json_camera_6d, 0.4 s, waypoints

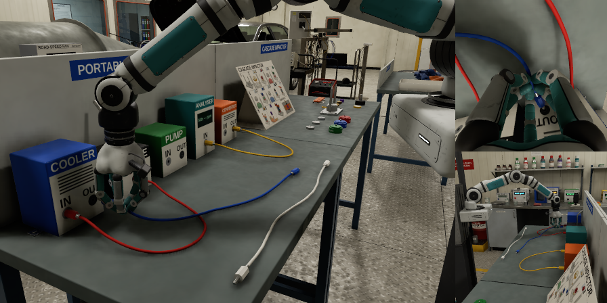R -227 119 788, -5 94 35, -97 -12 19, 11, tips 0 -15 145, 13 -5 145, 6 11 144, -10 8 144, -6 -3 140. Base. Camera 419, 0 -95 -32
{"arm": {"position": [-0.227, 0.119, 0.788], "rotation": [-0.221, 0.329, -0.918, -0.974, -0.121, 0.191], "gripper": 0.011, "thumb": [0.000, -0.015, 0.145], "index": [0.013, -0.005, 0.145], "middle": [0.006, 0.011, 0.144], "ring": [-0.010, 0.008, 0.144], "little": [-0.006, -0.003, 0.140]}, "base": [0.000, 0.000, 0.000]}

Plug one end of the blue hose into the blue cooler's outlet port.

{"arm": {"position": [-0.241, 0.119, 0.796], "rotation": [-0.247, 0.317, -0.916, -0.969, -0.101, 0.226], "gripper": 0.000, "thumb": [0.000, -0.003, 0.138], "index": [-0.004, 0.002, 0.134], "middle": [-0.003, -0.003, 0.134], "ring": [0.002, -0.003, 0.134], "little": [0.001, 0.000, 0.136]}, "base": [0.000, 0.000, 0.000]}
